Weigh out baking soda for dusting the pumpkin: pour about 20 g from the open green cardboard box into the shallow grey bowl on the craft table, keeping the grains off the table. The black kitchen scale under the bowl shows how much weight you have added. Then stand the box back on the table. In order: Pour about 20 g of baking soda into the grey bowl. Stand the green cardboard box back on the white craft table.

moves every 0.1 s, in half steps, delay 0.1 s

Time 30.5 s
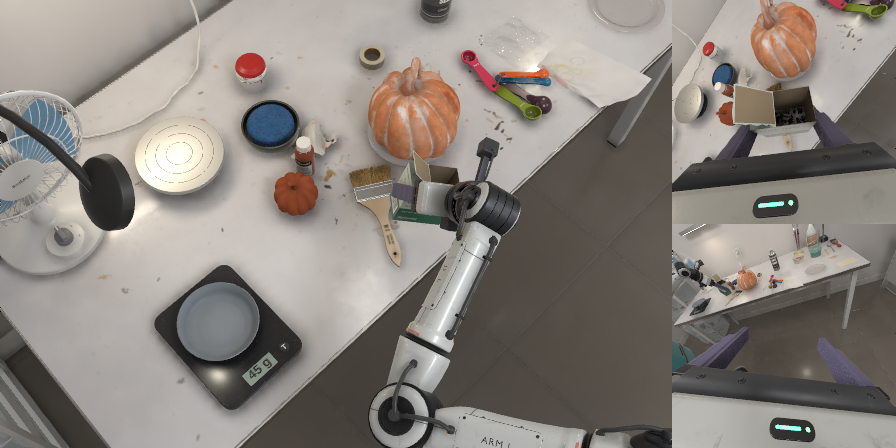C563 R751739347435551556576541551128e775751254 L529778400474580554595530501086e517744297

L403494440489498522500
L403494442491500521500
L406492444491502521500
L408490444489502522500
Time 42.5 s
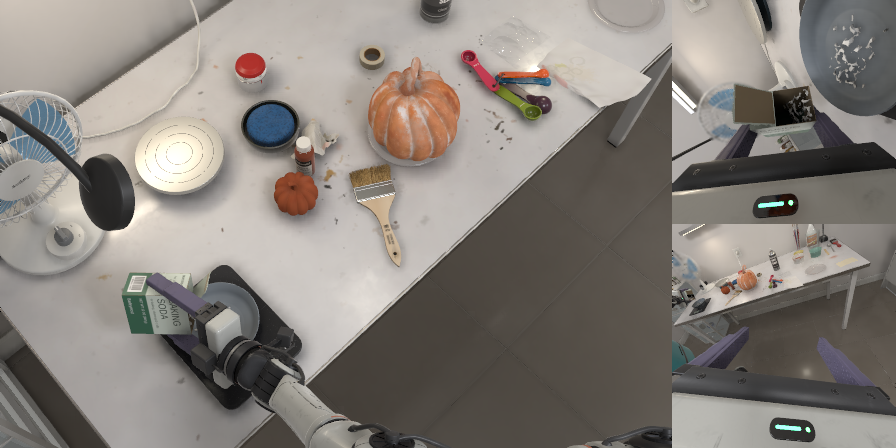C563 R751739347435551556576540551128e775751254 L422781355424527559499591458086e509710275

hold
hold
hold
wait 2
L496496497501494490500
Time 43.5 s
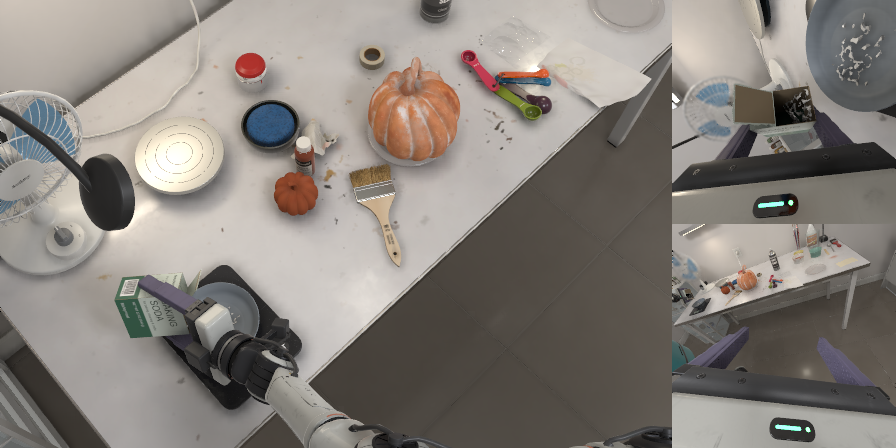C563 R751739347435551556576540551128e775751254 L421780353424537554514590458086e510706274

L500490486504482469500
L536490499504482473500
L575490516505484479500
L598492523507484477500
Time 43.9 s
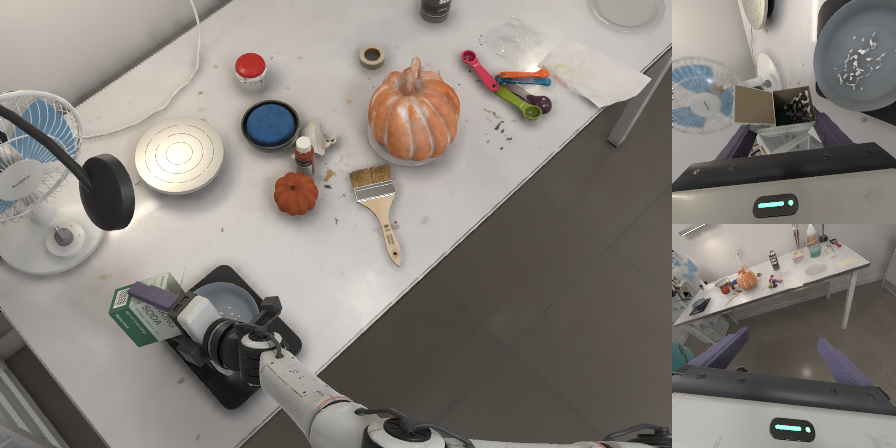C563 R751739347435551556576540551128e775751254 L423778351428552545539585464086e512696277

L602492527509486475500
L603492529510486472500
L603494531510486472500
L603494533510488472500
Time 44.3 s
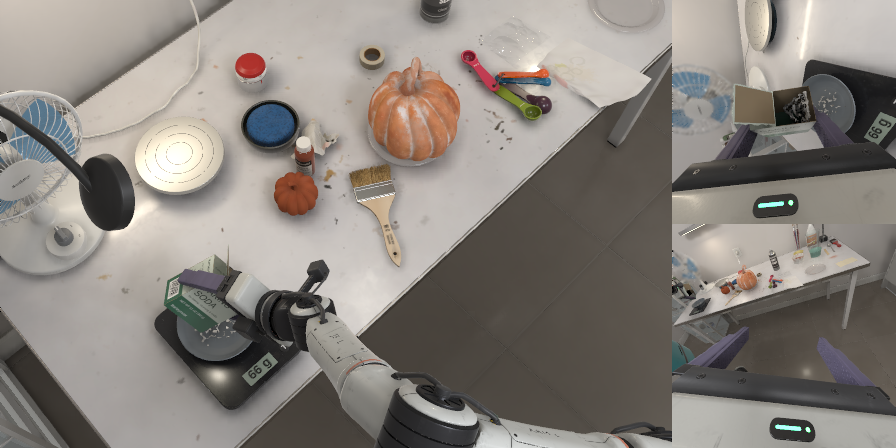C563 R751739347435551556576540551128e775751254 L445776357433562541558578475086e517683282

L602494535512488472500e522468511
L600496539512488472500e515480508
L601498545512490472500
L599502547513492474500
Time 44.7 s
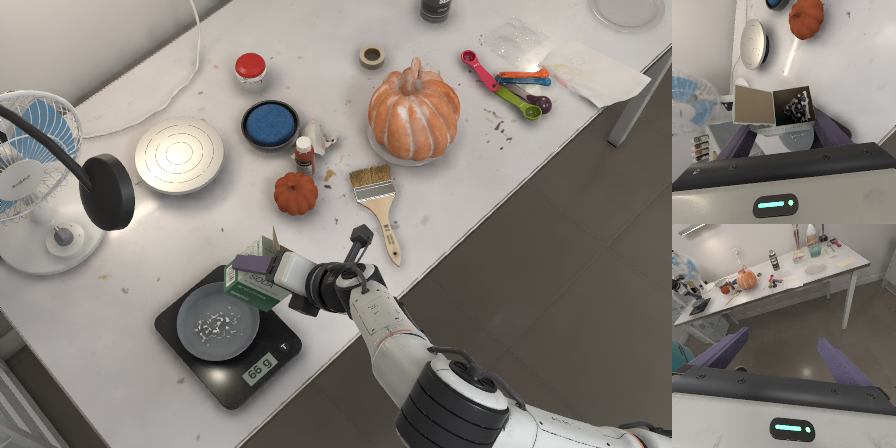C563 R751739347435551556576540551128e775751254 L468775365443572541574566488086e522675285

L598502551513494474500
L596504554513494474500
L596504556514496472500
L596506556514498472500
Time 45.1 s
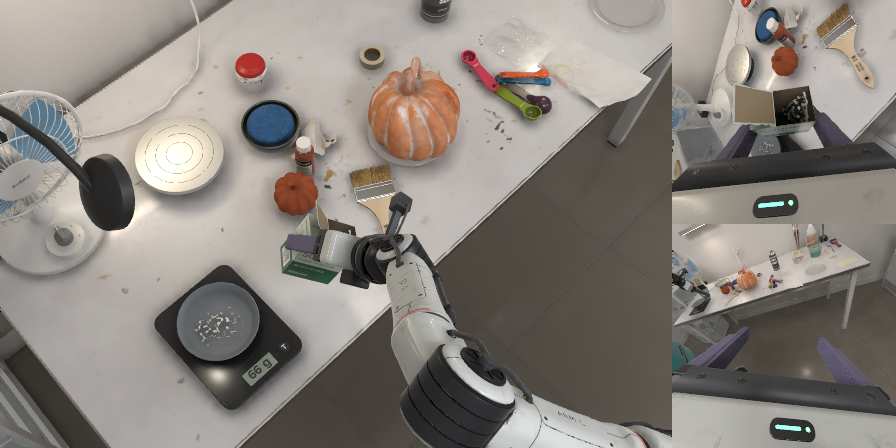C563 R751739347435551556576540551128e775751254 L487776374454577544585552497086e523675289

L597506558513500474500
L595506560513500474500
L595506560512502472500
L595504558512504472500
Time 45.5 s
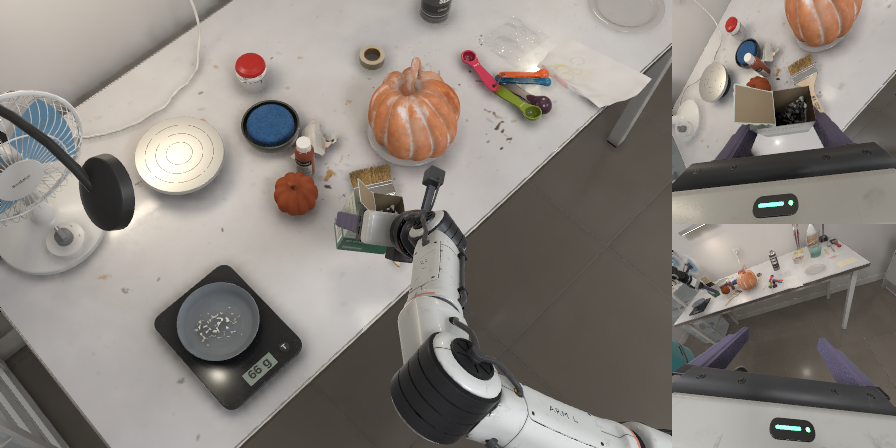C563 R751739347435551556576540551128e775751254 L511777389471581551595532503086e521680293

L597504560513504474500
L595504562513504474500
L593506560511506476500
L591508562508512481500
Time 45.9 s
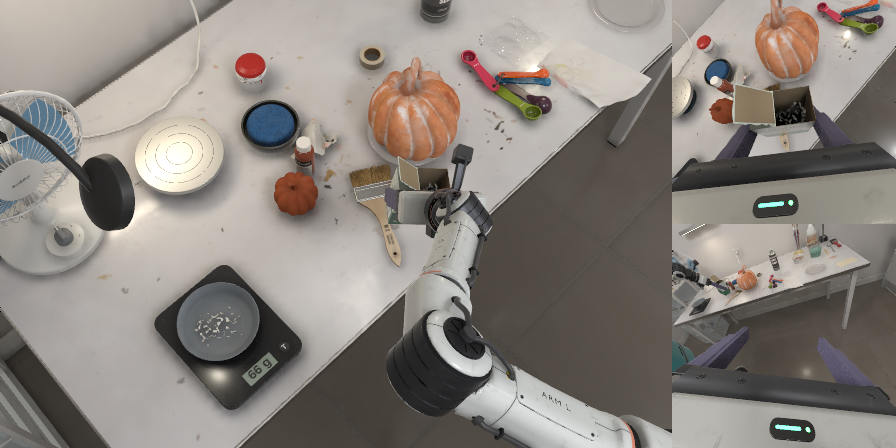C563 R751739347435551556576540551128e775751254 L529779400486580558599515503086e521685301

L587514565506514487500
L580522568505510491500
L570532567
L552550556502502498500
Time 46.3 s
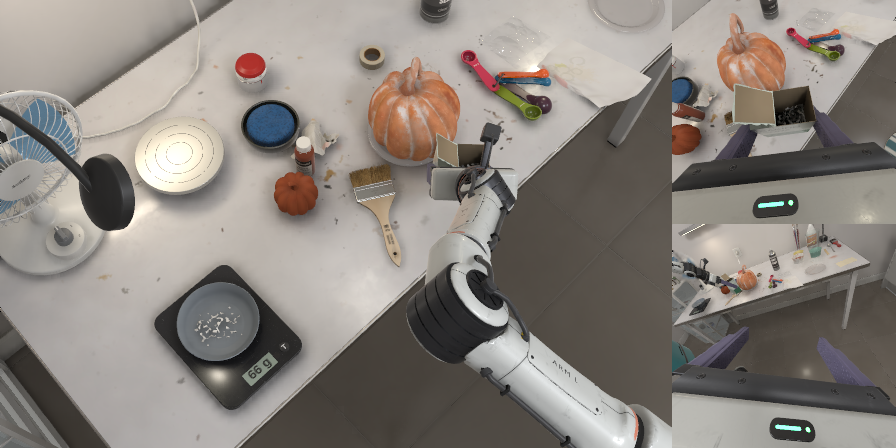C563 R751739347435551556576540551128e775751254 L549782414501578562600502497086e528686316

L533562538
L515560520
L505552509
L498538502
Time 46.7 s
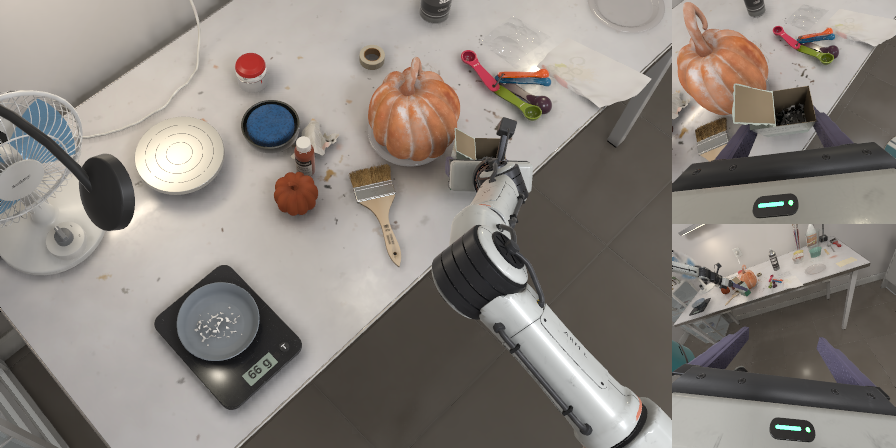C563 R751739347435551556576540551128e775751254 L559795425503578562600500495086e536694329

L498524500
L498510500
hold
hold
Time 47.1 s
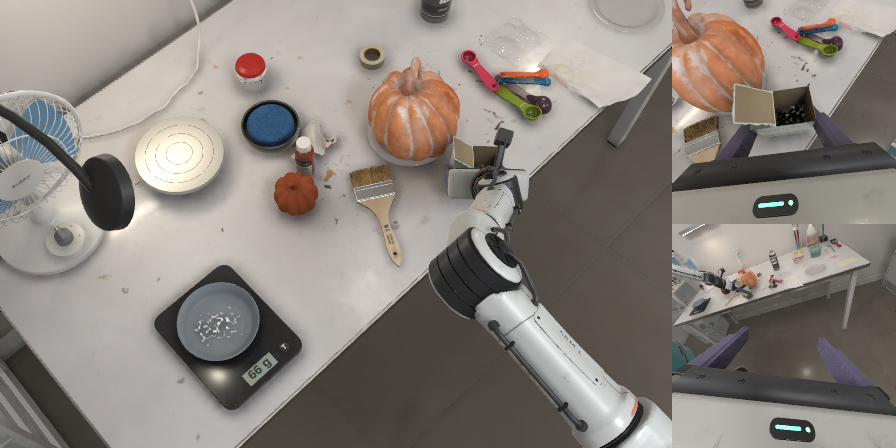C563 R751739347435551556576540551128e775751254 L560801425503578563600500495086e535699330

hold
hold
hold
L500502500500500500528
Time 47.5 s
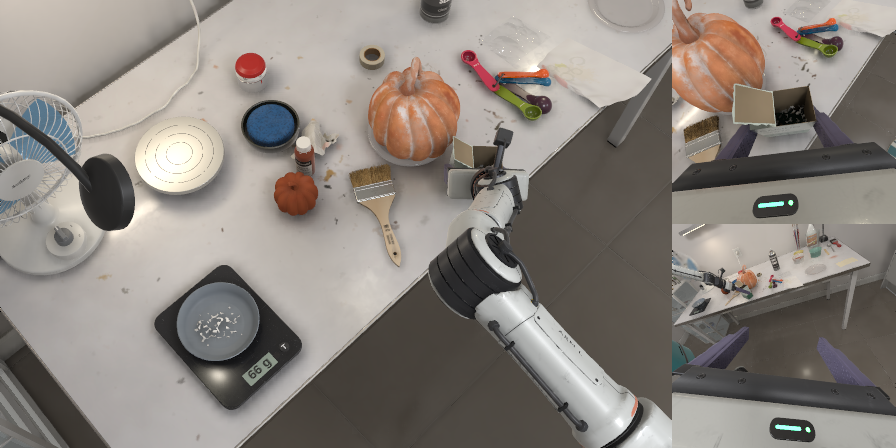C563 R751739347435551556576540551128e775751254 L560801425503578563600500495086e535699330

hold
hold
hold
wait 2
L500498500
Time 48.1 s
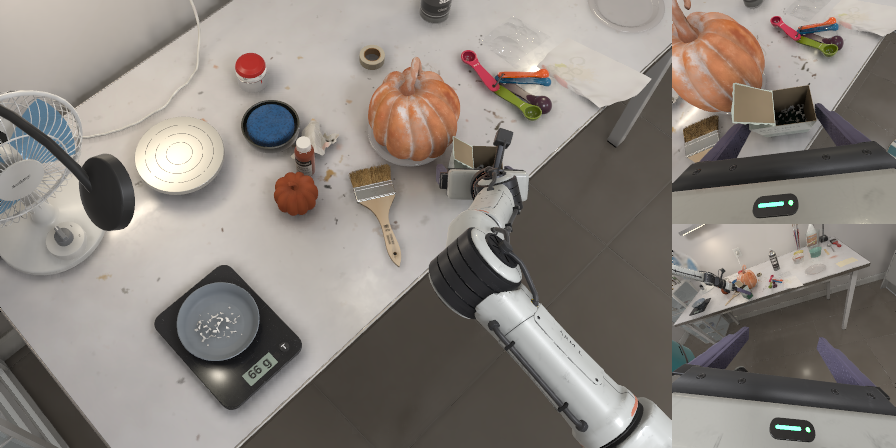C563 R751739347435551556576540551128e775751254 L560801425503578563600500495114e535699330

L499486490
L499470476
L497452464e470472458
L498438456
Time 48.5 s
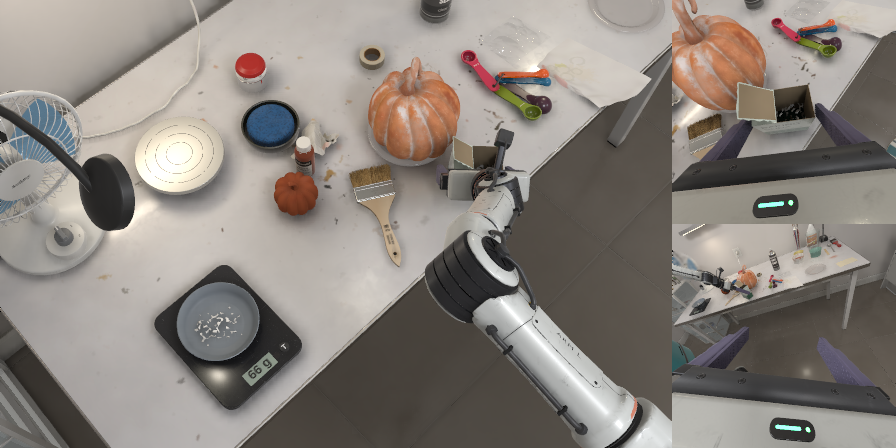C563 R751739347435551556576541551128e775751254 L559798422503578563600500495114e533697328

L500424452
L499414450
L498416458e482456438
L497426466
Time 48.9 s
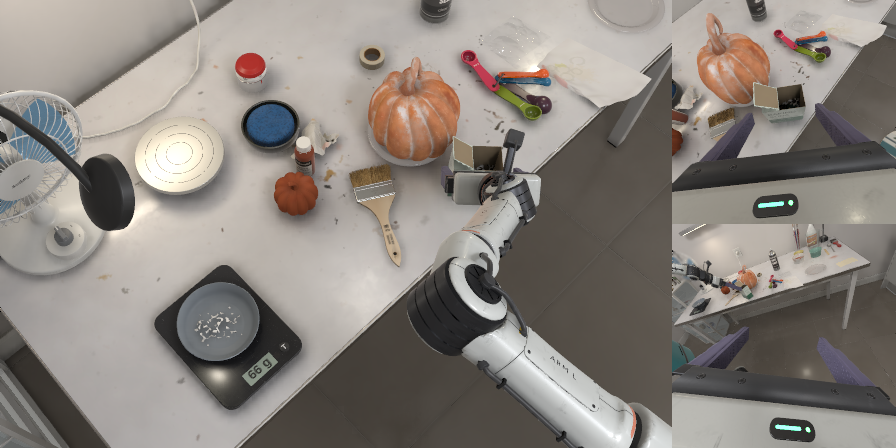C563 R751739347435551556576541551128e775751254 L559781412503577563600500495114e527687315

L499440476
L500452484
L499472490
L499490496
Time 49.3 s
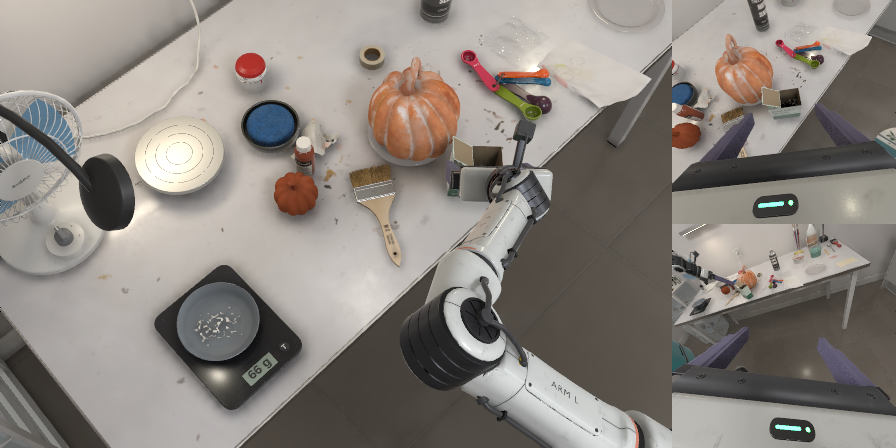C563 R751739347435551556576541551128e775751254 L559768406503577563600500495114e525682305

hold
hold
hold
hold
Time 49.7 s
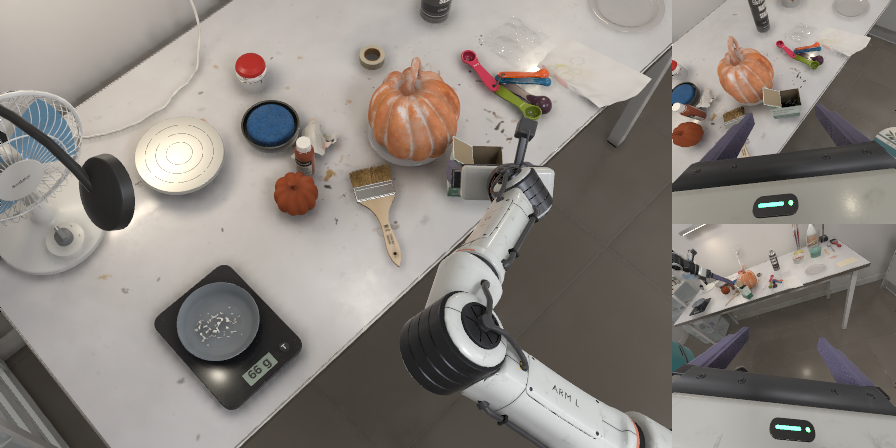C563 R751739347435551556576540551128e775751254 L559766406503578563600500495114e524681304

hold
hold
hold
hold
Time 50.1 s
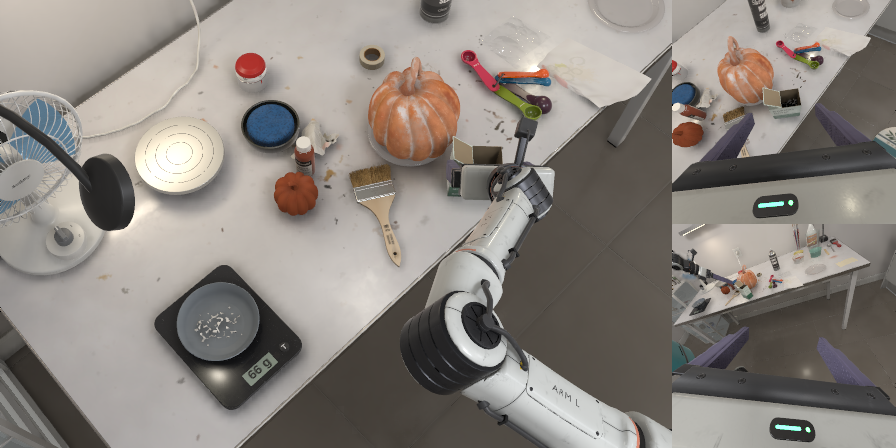C563 R751739347435551556576540551128e775751254 L559766406503578563600500495114e524681304

done
